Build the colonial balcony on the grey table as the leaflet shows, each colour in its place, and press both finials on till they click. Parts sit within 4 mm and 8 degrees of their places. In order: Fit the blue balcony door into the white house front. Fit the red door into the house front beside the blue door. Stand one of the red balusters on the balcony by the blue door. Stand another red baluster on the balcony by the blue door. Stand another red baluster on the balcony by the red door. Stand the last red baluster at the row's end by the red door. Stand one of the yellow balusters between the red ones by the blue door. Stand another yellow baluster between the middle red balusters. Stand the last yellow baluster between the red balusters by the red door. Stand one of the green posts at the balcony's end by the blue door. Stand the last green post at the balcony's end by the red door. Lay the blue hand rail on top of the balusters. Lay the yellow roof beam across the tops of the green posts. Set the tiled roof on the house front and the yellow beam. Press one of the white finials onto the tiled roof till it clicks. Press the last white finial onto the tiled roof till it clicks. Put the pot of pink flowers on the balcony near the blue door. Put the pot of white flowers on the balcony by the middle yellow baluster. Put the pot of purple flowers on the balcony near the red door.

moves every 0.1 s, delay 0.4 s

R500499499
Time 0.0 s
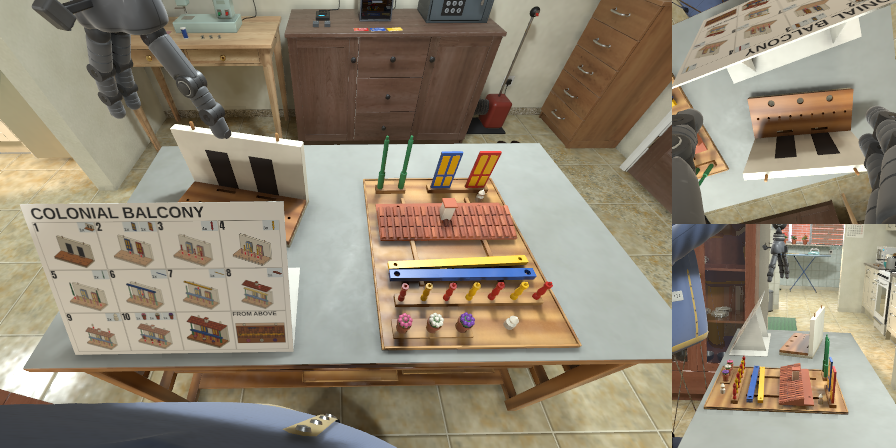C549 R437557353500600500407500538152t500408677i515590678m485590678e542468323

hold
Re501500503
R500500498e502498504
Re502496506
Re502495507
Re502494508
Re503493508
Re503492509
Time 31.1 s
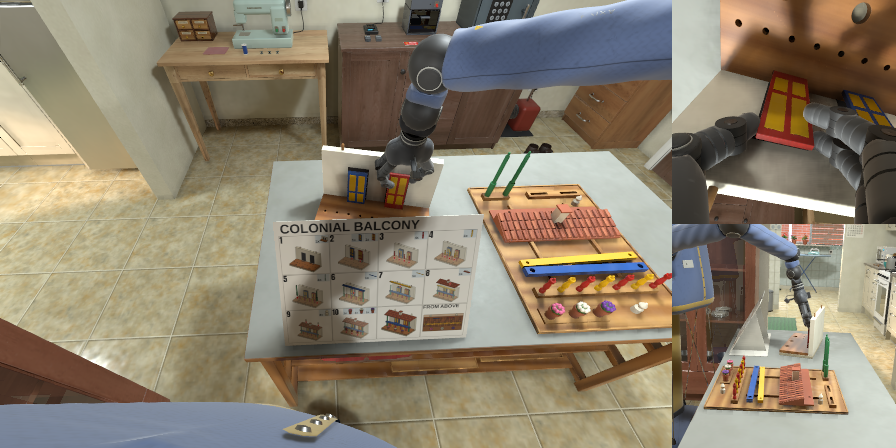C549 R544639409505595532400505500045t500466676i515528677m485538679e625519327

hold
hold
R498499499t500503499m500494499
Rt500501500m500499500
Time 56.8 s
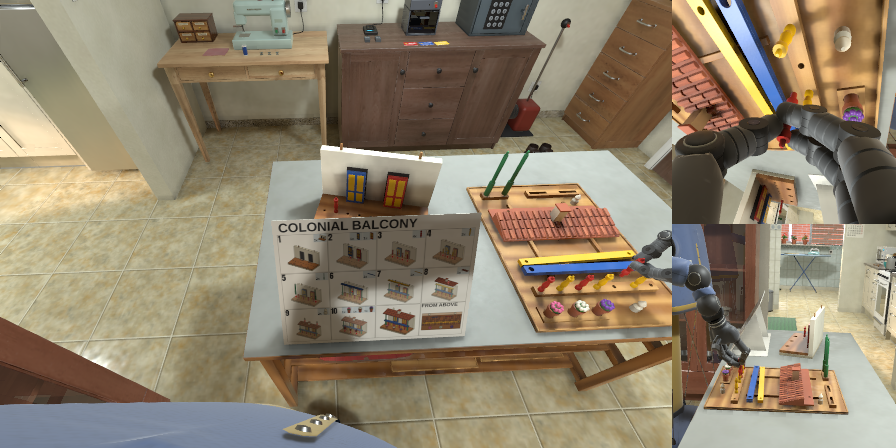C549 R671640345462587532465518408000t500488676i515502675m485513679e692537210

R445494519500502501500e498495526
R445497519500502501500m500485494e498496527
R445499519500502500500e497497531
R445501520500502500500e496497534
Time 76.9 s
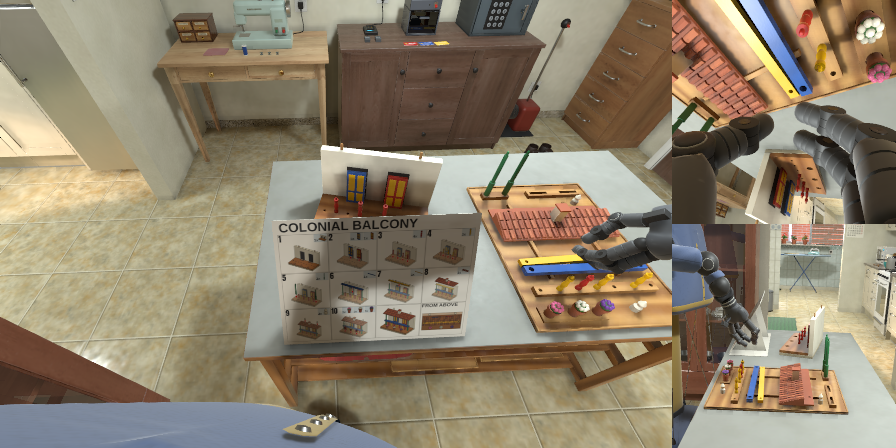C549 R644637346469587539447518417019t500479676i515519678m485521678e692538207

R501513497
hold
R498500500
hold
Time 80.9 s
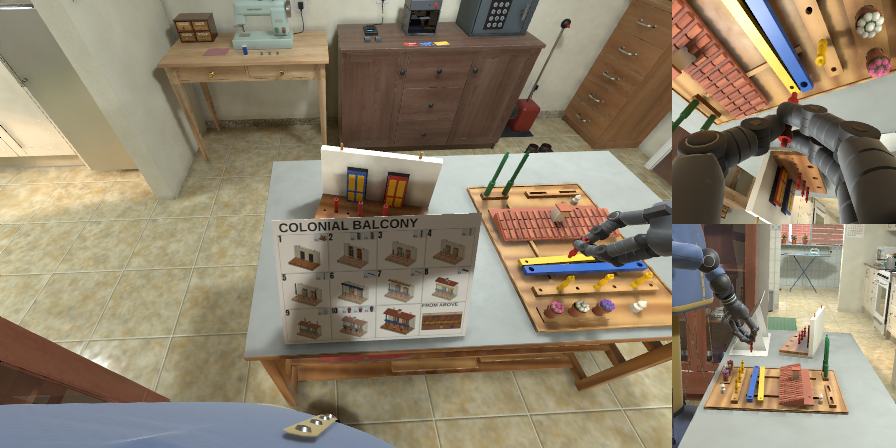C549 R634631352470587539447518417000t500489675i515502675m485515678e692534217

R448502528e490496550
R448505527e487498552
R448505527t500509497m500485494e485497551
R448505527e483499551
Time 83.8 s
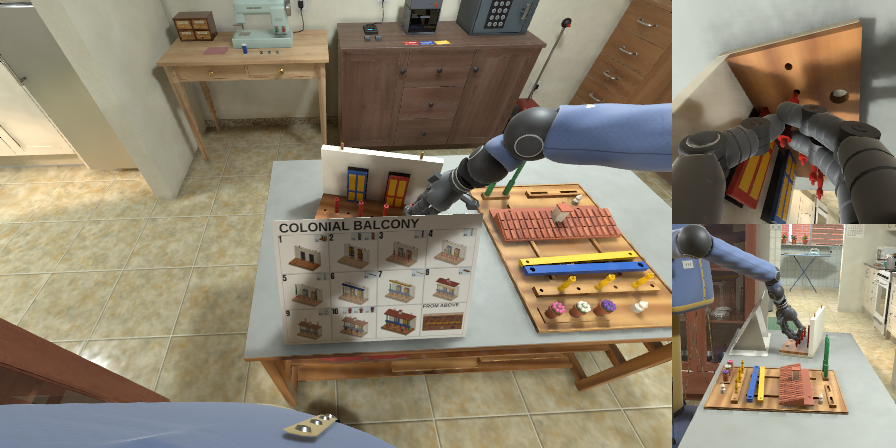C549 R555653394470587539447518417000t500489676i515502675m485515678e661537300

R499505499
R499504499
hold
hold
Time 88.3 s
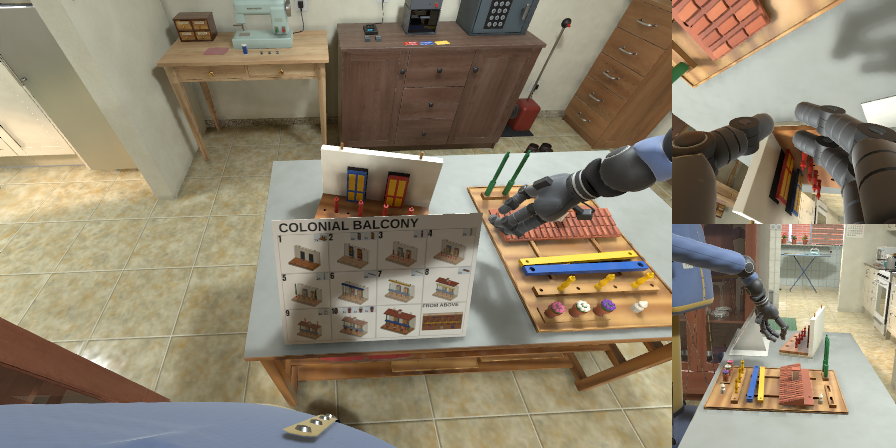C549 R609639373469587539447518417019t500479676i515519678m485520678e688533247

R550500479e505508465
R551499479e504507466
R550499480e503506469
R552500479e502506471
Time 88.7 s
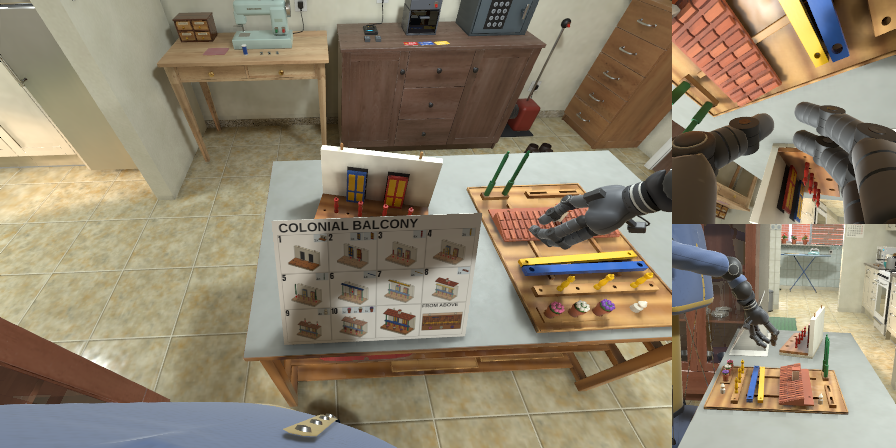C549 R631640365469587539447518417019t500479676i515519678m485520678e691535230

R551500479e501505475
R551501479e500505479
R550502480e500504482
R547503481
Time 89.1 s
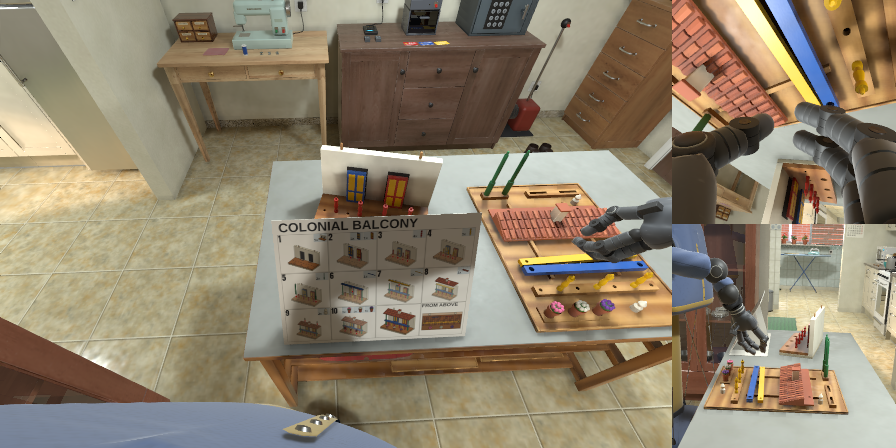C549 R653640356469587539447518417019t500479676i515519678m485520678e692537216

R540503483
R532508486
R524514490
R515517494
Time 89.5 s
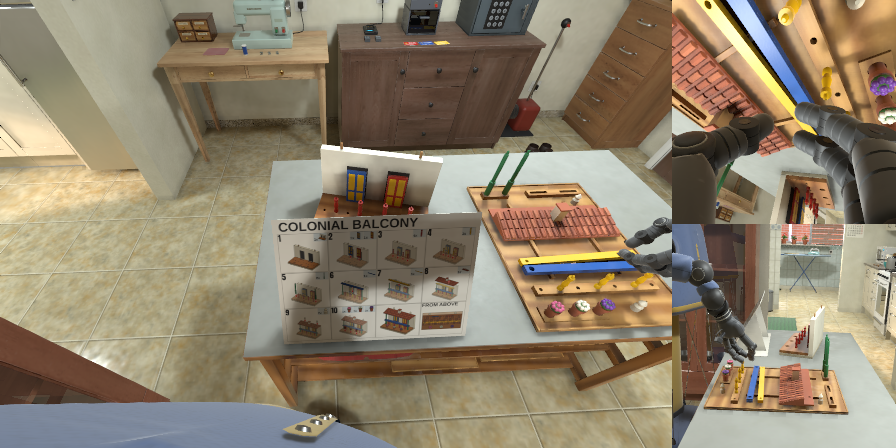C549 R675641348469587539447518417019t500479676i515519678m485520678e692539206

R506516497
R500510499500500500500
hold
hold
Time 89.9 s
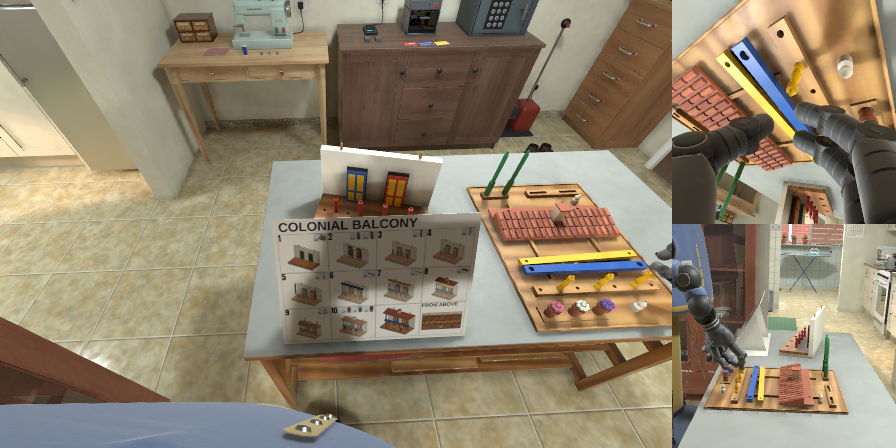C549 R688647343469587538447518417019t500479676i515519678m485520678e692542205

R499498500
hold
R499503500
R499512499500500499500
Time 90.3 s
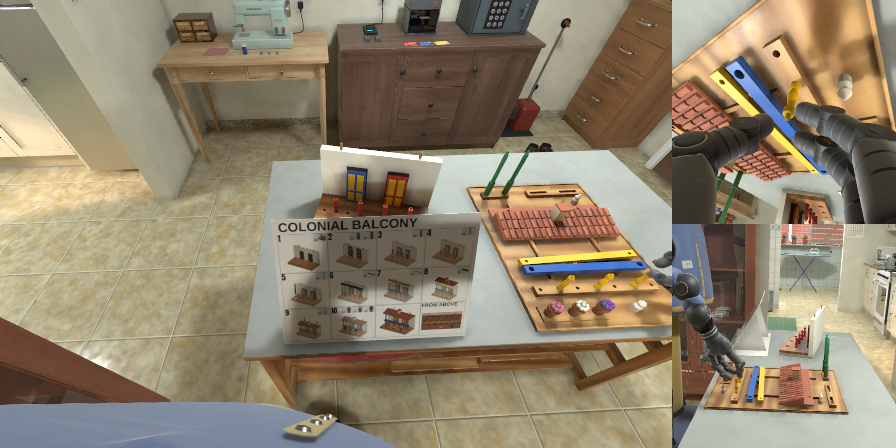C549 R689651342469587538447518417019t500479676i515519678m485520678e693543205

R499518499
R499517499e500502508
R499511499
hold
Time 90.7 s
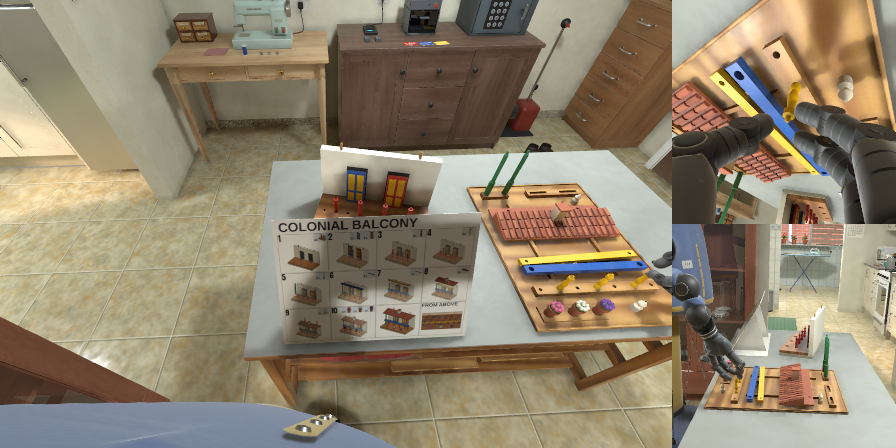C549 R689653342469587538447518417019t500479676i515519678m485520678e693543206

hold
hold
hold
hold
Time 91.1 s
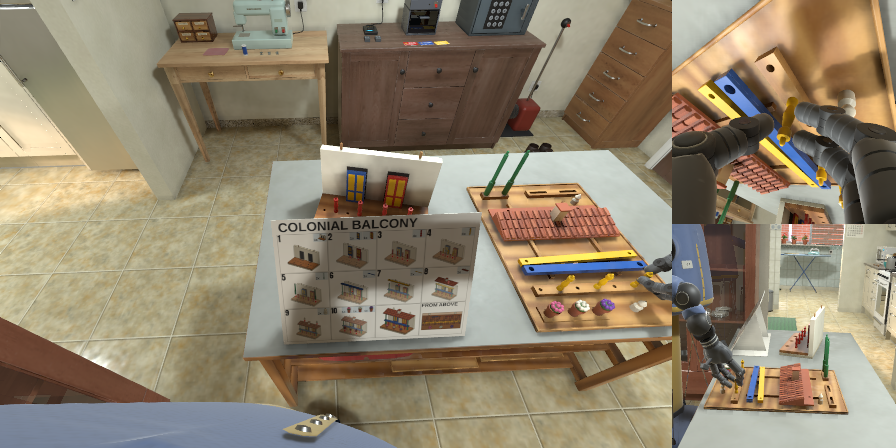C549 R689659342470587538447518417019t500479676i515520678m485520678e693544207

hold
R500498500
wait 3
Rt500504500i500495500m500495500
hold
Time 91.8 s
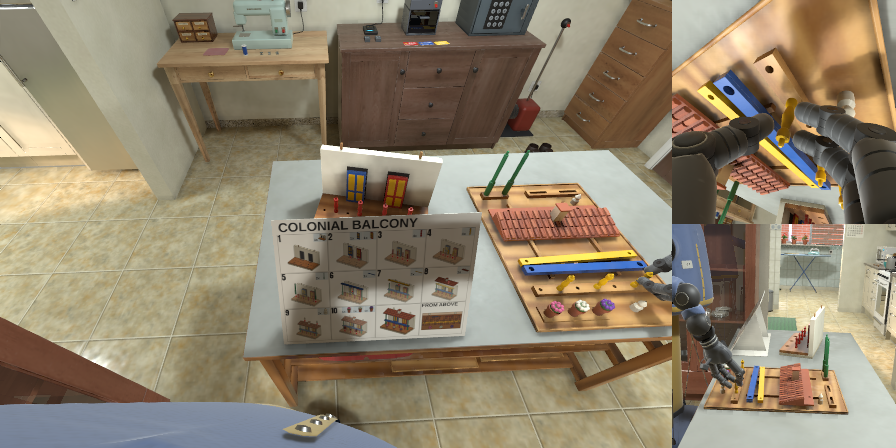C549 R690659342470587538447518417019t500479676i515520678m485520678e693544207

Rt500504500i500494500m500495500
Rt500504500i500494500m500495500
Rt500504500i500494500m500495500
Rt500504500i500494500m500495500
Rt500502499i500498499m500498499
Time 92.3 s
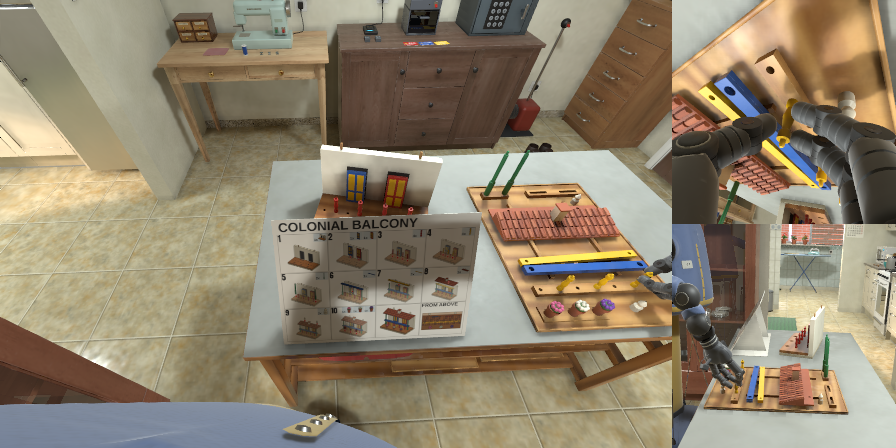C549 R690659342470587538447518417010t500482676i515515678m485516678e693544207

Rt500506497i500496497m500494497
Rt500511495i500493496m500490495
Rt500512495i500493497m500489495
R499497500m500488495
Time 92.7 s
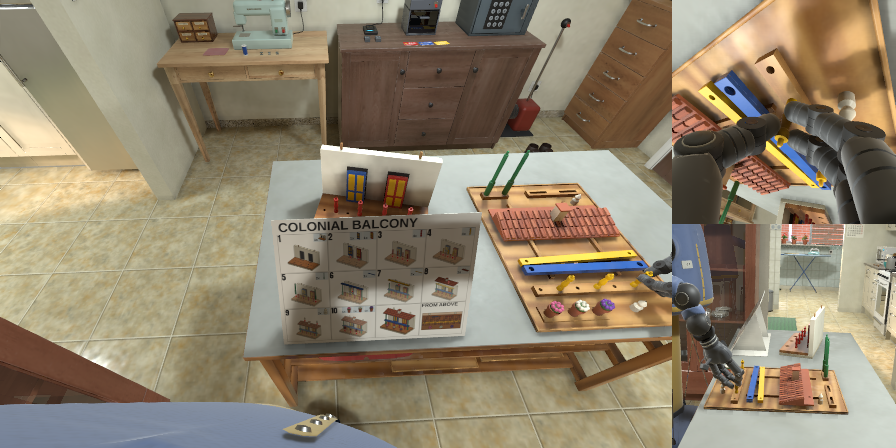C549 R690659342470587538447518417004t500485677i515509678m485514679e693544207

R499496500i500497499m500487495
R499491499i500497499m500486495
R498482499
R494472501
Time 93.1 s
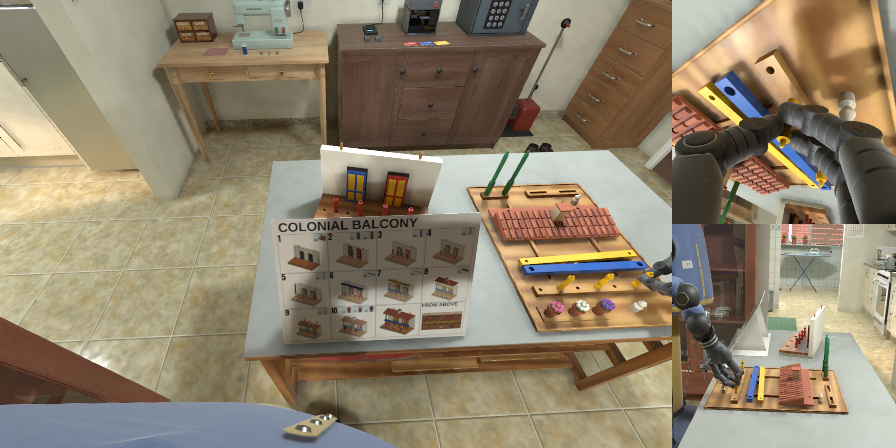C549 R690659342470587538447518417000t500488675i515503675m485514678e693544207

R485465504
R473465509
R461470514
R452477517e500491513
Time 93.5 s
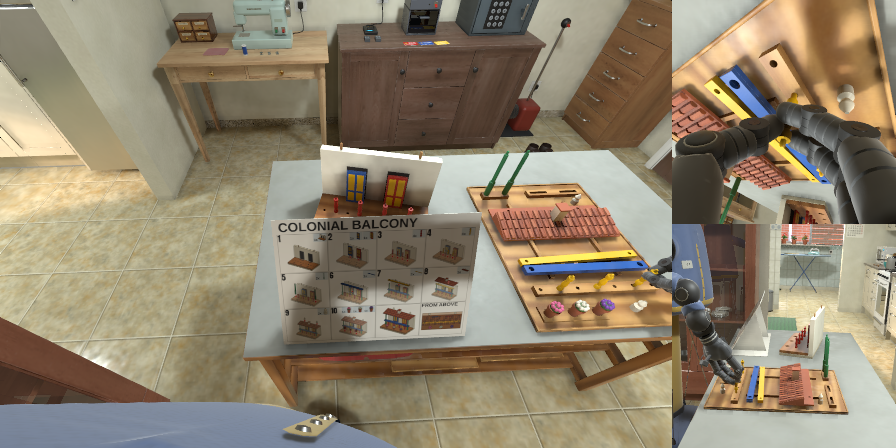C549 R689652342470587539447518417000t500488675i515502675m485514679e692542205

R447483518e500490516
R445487518e500493519
R445488518e500495521
R445490517e499494524
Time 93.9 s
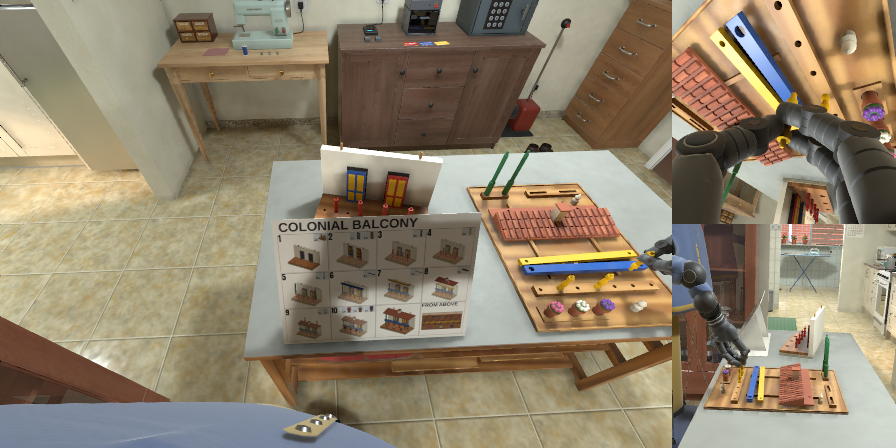C549 R675640348470587539447518417000t500488675i515502675m485514679e692539207

R446491517e498493527
R445491518t500509497m500485494e498494528
R445491518e497494530
R444491518e496494533
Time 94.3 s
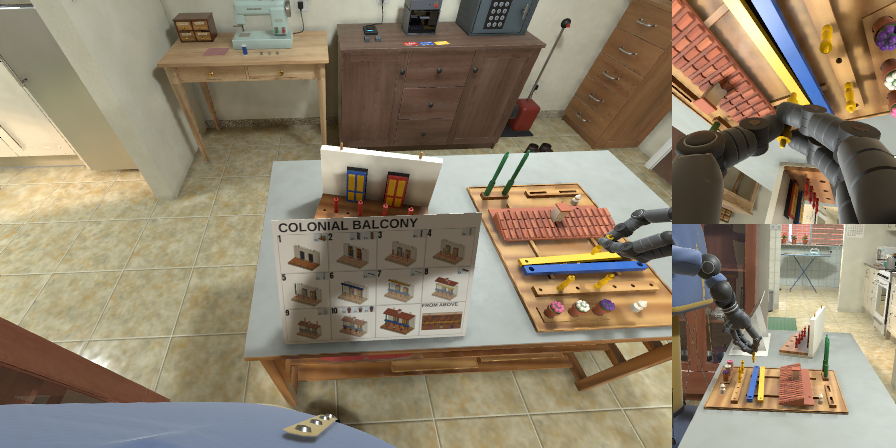C549 R652636355470587538447518417000t500488675i515502675m485514679e692536216

R444492517e494493536
R444491518e493494538
R445491518e491492539
R445491518e490492539
